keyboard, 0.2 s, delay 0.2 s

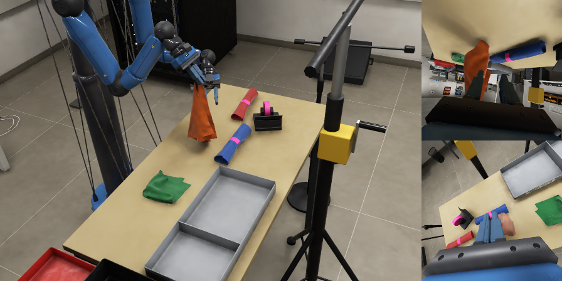R -85 808 1448, 55 79 -26, -65 20 -74, 5. L -58 1020 1630, 5 55 -84, 100 -1 5, 36. Base. Camera 1165, -4 60 80, 100 6 0

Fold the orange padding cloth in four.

R> x5 L> f1
